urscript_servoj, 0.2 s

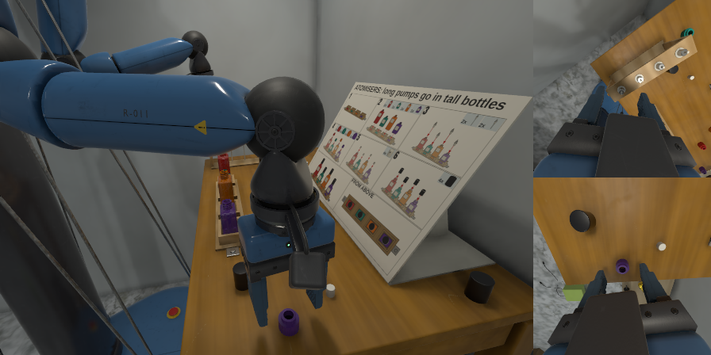R joints 22 -2 88 0 -86 -119, 394 -339 46, 0 0 -100, 99 12 0, 61. L joints 17 -21 126 -4 -96 27, 315 307 162, 11 11 -99, 71 -70 0, 61. Torso joints 783. Base. Camera 341 -562 315, 14 91 -40, 98 -18 -5
servoj([0.3767, -0.0392, 1.5411, 0.0021, -1.4990, -2.0705]) # right
rq_move(90) # right
servoj([0.3047, -0.3717, 2.1906, -0.0745, -1.6782, 0.4782]) # left
rq_move(90) # left
set_torso([0.783])
set_base([0.000, 0.000, 0.0000])

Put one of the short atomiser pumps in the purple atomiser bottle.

servoj([0.3047, -0.3754, 2.1465, -0.0742, -1.6309, 0.4817]) # left
rq_move(185) # left
set_base([0.000, 0.000, 0.0002])
